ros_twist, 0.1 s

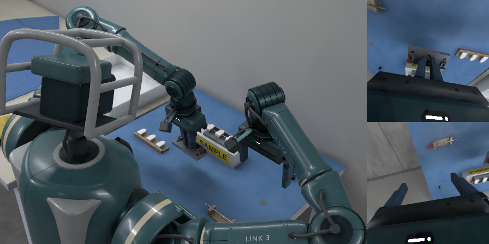R 368 -218 207, 18 0 -98, 0 100 0, 110. L 398 51 112, 18 -1 -98, 2 100 0, 12. Base. Camera -324 -643 903, 57 57 -58, 71 -70 2

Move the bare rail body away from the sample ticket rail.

right_twist: {linear: {x: 0.000, y: 0.000, z: 0.000}, angular: {x: 0.00, y: 0.00, z: 0.00}}
right_gripper: {position: 0.110}
left_twist: {linear: {x: -0.006, y: -0.006, z: -0.147}, angular: {x: 0.02, y: -0.02, z: 0.03}}
left_gripper: {position: 0.007}
cmd_vel: {linear: {x: 0.000, y: 0.000}, angular: {z: 0.00}}
